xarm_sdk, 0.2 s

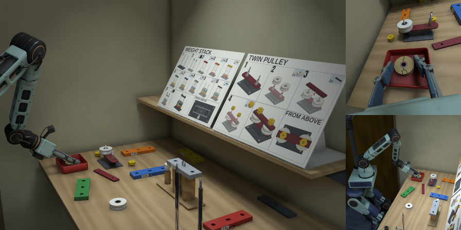R 518 143 34, 80 -6 -60, -7 -100 0, 64. Camera -325 -1220 628, 72 65 -25, 67 -74 0
arm.set_servo_cartesian([517.6, 143.1, 34.5, 179.8, -53.0, -4.0])
arm.set_gripper_position(393)

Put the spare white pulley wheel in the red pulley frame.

arm.set_servo_cartesian([517.2, 142.8, 41.5, 180.4, -52.7, -4.5])
